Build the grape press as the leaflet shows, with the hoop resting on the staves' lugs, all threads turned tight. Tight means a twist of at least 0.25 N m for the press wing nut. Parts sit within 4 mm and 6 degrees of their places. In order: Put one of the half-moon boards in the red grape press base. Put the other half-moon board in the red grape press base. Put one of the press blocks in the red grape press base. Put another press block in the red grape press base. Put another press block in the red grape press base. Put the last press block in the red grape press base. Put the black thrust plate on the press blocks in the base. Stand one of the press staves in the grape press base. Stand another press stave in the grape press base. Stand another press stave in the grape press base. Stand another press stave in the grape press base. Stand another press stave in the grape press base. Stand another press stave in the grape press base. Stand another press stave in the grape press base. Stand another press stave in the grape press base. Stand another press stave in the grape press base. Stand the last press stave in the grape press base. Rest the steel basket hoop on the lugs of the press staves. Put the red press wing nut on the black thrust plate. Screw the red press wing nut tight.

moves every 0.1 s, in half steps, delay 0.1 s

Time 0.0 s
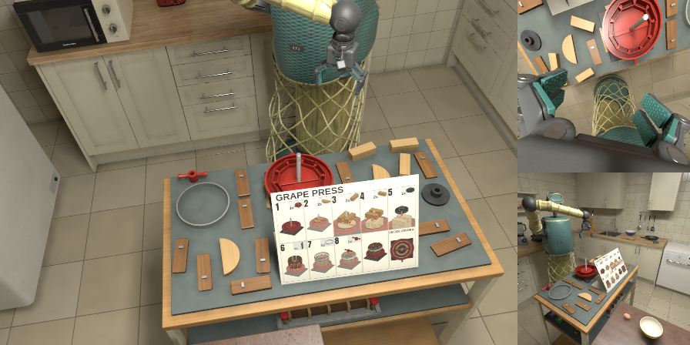C549 R546718523499600501410499544112e441635575

hold
R500496500
R500484500e500486500
R500470500e500468500
R501456502e500456500
R501450502e501456502
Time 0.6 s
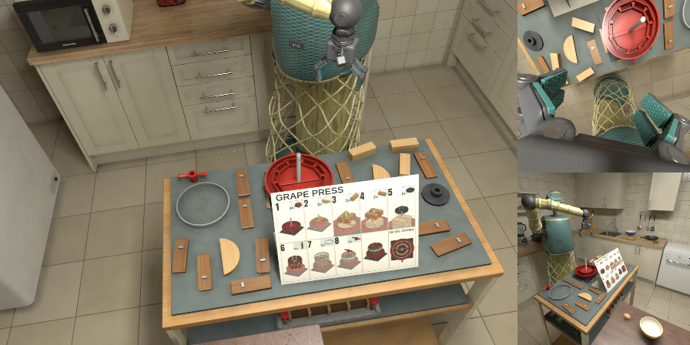C549 R546713523500600501410499544112e441631575

R500450500e501458502
R500456500e500460500
R502460499e500460500
R502462499e500460500
R500462500e500460500
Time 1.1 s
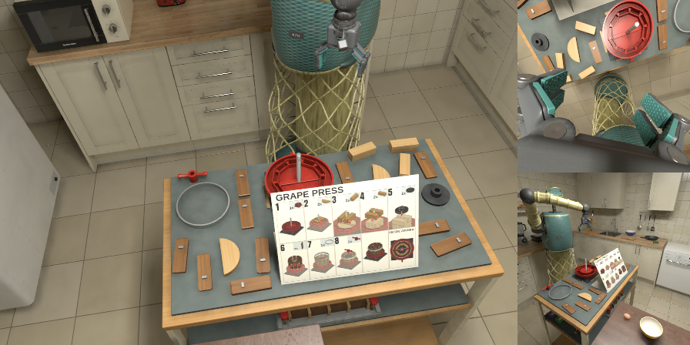C549 R546700523500600501410499544112e441620575

R500460500e500460500
R500462500e500462500
R501462502e500462500
R501466502e499462498
R500474500e500466496
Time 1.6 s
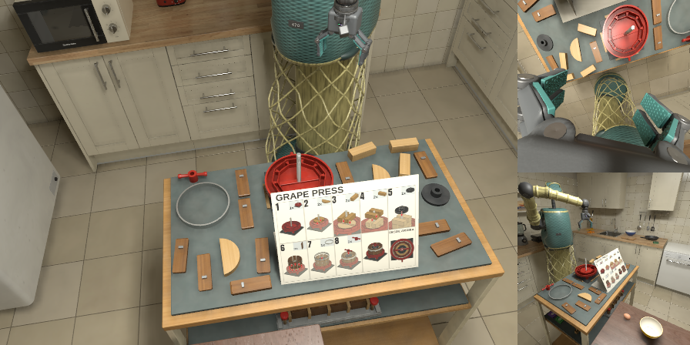C549 R546690523500600501410499544112e441609575

hold
hold
hold
hold
hold
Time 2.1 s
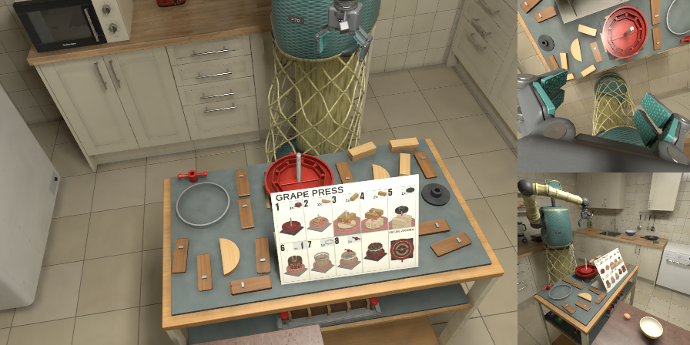C549 R546688523500600501410499544112e441605575

B500500501
B502500509
B506500525
R503500498 B509500541
B512501554
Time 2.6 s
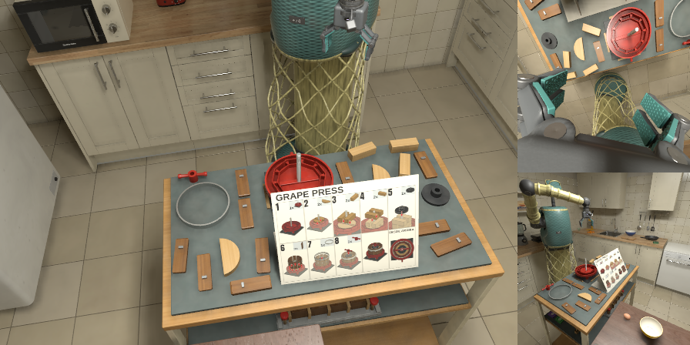C549 R552687523500600500408500540112e443605570

R506502498 B514501564
R504500500 B515501566
B515501563
B513501556
B510500544
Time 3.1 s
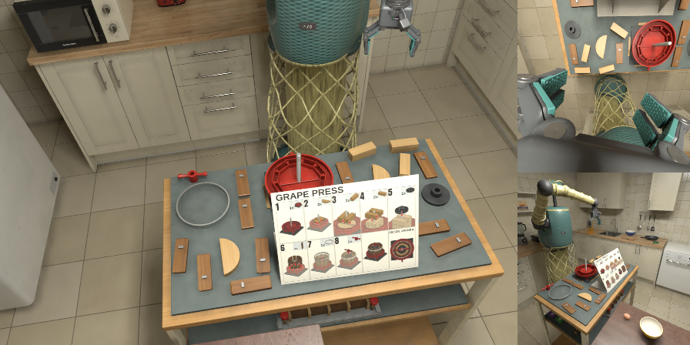C549 R582688521499600501402499518112e464605544

B506500528
R498498504
R495498503
hold
hold
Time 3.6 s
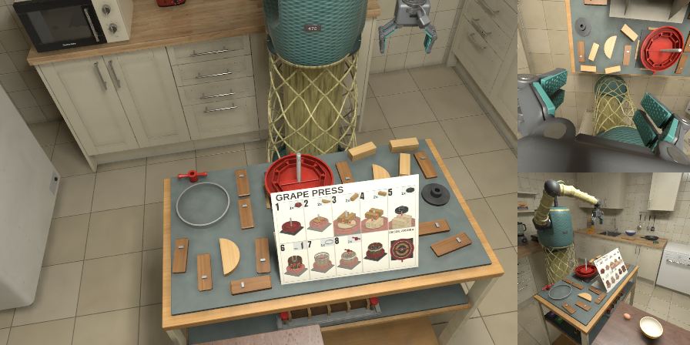C549 R590688523499600500401499511112e473605535

hold
hold
hold
hold
hold
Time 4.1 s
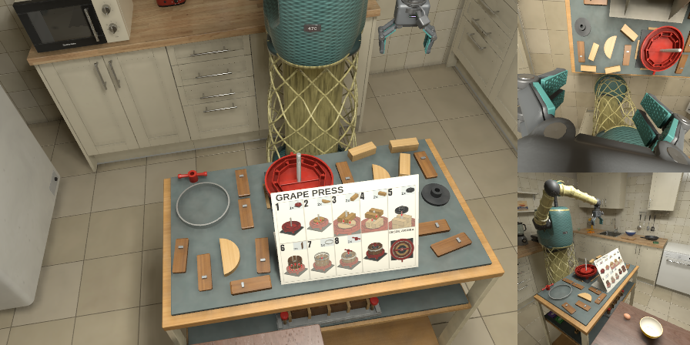C549 R590688523499600500401499511112e473605535

hold
R491522482496500500500
R479548464491498501500
R469566448489496502500
R465574442488496500500
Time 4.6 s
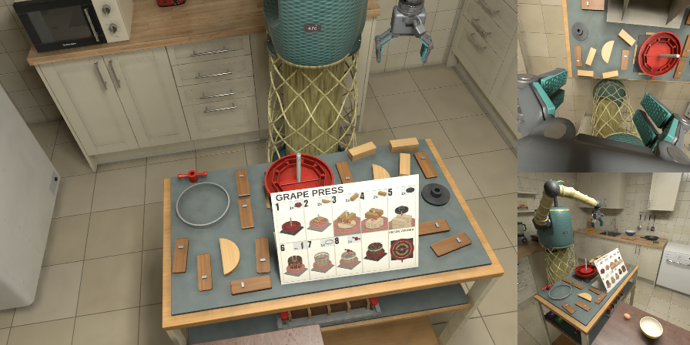C549 R587695518499600496400499510112e472607534

R463580438486498500500
R463580438484498501500e489516490
R465578437482496502500e495514492
R466578439479496501497
R465578437479496501500
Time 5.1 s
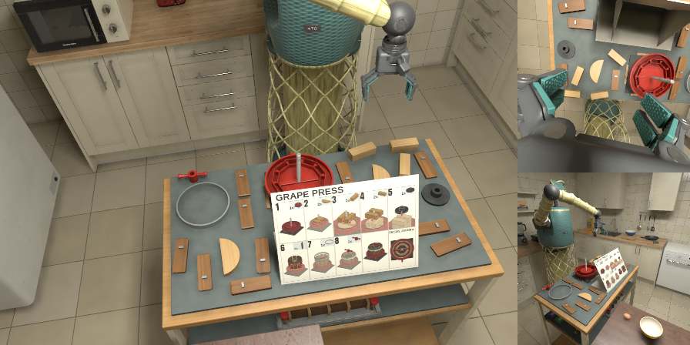C549 R577716501498599483400499507112e468613530

R463578436479496501494
R463578436478494500500
R462578437476494499497
R462576437474494500500
R462574434474494500496
